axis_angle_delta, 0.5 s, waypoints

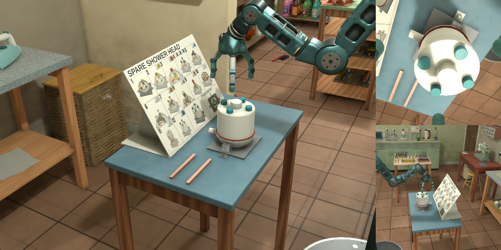R 470 -264 231, 0 0 -100, -71 70 0, 130, tips 0 -73 153, 63 37 153, -63 37 153. Base. Camera 817 985 766, -13 -87 -48, -99 17 -2

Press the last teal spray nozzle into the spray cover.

position: 0.0 0.0 0.0; rotation: 0.11 0.93 -0.34 0.1; gripper: 14.7; thumb: 0.0 -1.0 0.0; index: 0.9 0.6 -0.1; middle: -0.9 0.6 -0.1
base: 0.0 0.0 0.0
